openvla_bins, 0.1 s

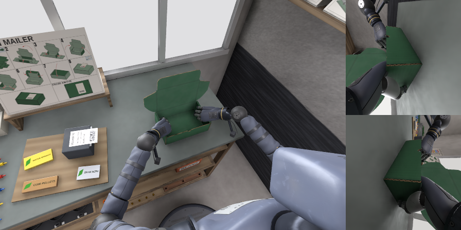R 146 -2 989, -32 -15 94, -94 17 -29, 6, tips 14 34 124, 21 54 124, 4 56 124, -12 57 122, -28 58 109. L -65 65 925, -30 -12 95, -90 36 -24, 6, tips 9 -35 123, 21 -55 124, 4 -58 123, -12 -59 121, -28 -59 109. Base. Camera 810, 7 -59 -81

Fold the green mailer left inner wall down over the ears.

128 128 128 128 128 128 0 128 128 128 128 128 128 128 128 128 128 128 128 128 128 128 129 123 122 128 128 128 0 128 128 128 128 128 128 128 128 128 128 128 129 128 128 128 128 128 128
